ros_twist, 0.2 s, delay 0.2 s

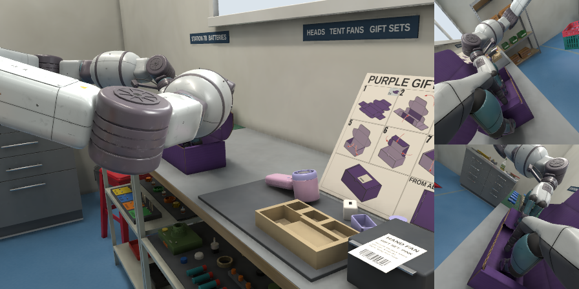R 741 -34 25, 0 10 -100, 2 100 10, 8, tips 21 38 153, 23 79 155, 8 55 93. L 740 95 62, 0 -12 -99, 2 99 -12, 24, tips 22 -26 152, 22 -87 154, 9 -55 90. Base. Camera 283 -1086 368, 44 86 -26, 88 -47 -6

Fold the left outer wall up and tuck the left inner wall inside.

right_twist: {linear: {x: 0.000, y: 0.000, z: 0.000}, angular: {x: 0.00, y: 0.00, z: 0.00}}
right_gripper: {position: 0.011}
right_thumb: {thumb_x: 0.000, thumb_y: 0.000, thumb_z: 0.000}
right_index: {index_x: 0.000, index_y: 0.000, index_z: 0.000}
right_middle: {middle_x: 0.000, middle_y: 0.000, middle_z: 0.000}
left_twist: {linear: {x: 0.001, y: 0.011, z: -0.016}, angular: {x: 0.25, y: -0.02, z: 0.00}}
left_gripper: {position: 0.018}
left_thumb: {thumb_x: 0.000, thumb_y: -0.005, thumb_z: 0.000}
left_index: {index_x: 0.001, index_y: 0.007, index_z: 0.000}
left_middle: {middle_x: 0.000, middle_y: 0.000, middle_z: 0.000}
cmd_vel: {linear: {x: 0.000, y: 0.000}, angular: {z: 0.00}}
